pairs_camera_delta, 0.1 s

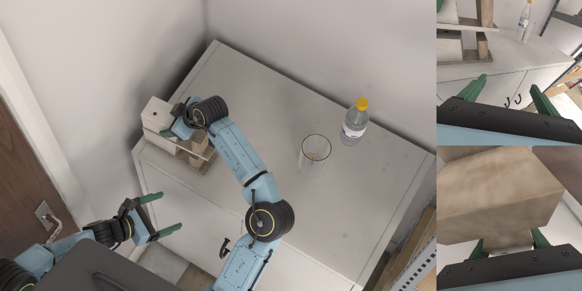R -126 -62 1960, -51 9 86, -47 80 -37, 66. L -135 175 1940, 79 -25 56, 51 78 -37, 92. Camera 1904, -1 -42 -91

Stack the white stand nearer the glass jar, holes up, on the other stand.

R: position x=-6 y=-5 z=+9 rotation rx=+0.0 ry=+1.5 rz=+3.1 grip=-13 | L: position x=+0 y=+0 z=+0
